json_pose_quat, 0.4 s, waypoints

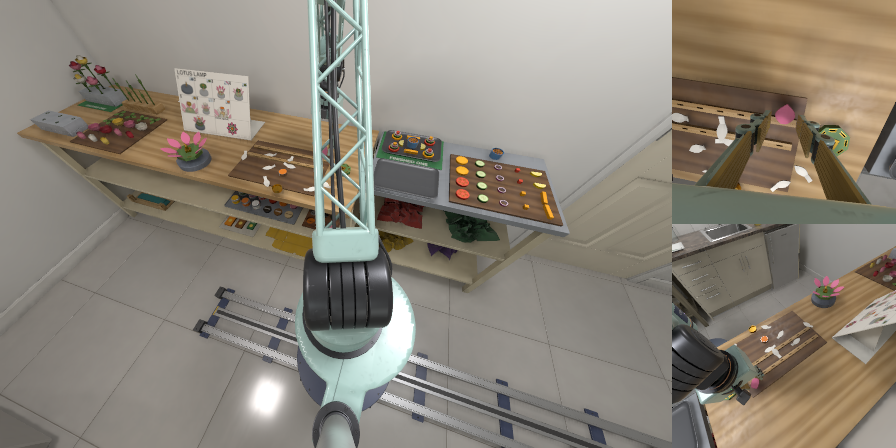R 349 -732 70, 9 12 -99, -100 -1 -9, 52. Base. Camera 2 141 745, 18 -55 -81, -95 -31 0
{"arm": {"position": [0.349, -0.732, 0.070], "rotation": [0.073, -0.709, 0.701, 0.010], "gripper": 0.052}, "base": [0.000, 0.000, 0.000]}

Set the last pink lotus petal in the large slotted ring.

{"arm": {"position": [0.348, -0.731, 0.061], "rotation": [0.078, -0.708, 0.702, 0.004], "gripper": 0.012}}
